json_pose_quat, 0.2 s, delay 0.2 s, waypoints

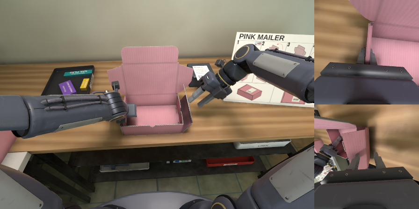R 439 -177 102, -1 58 -81, 2 -81 -58, 43. L 459 109 21, 54 0 -84, 1 -100 0, 10. Base. Camera 49 -5 540, 66 -4 -75, -5 -100 0
{"right": {"position": [0.439, -0.177, 0.102], "rotation": [0.305, -0.952, -0.010, 0.004], "gripper": 0.043}, "left": {"position": [0.459, 0.109, 0.021], "rotation": [0.001, 0.959, 0.005, 0.282], "gripper": 0.010}, "base": [0.000, 0.000, 0.000]}

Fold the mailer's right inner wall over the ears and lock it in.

{"right": {"position": [0.440, -0.118, 0.072], "rotation": [0.359, -0.933, 0.001, -0.020], "gripper": 0.055}, "left": {"position": [0.461, 0.111, 0.013], "rotation": [-0.001, 0.954, 0.007, 0.300], "gripper": 0.009}}
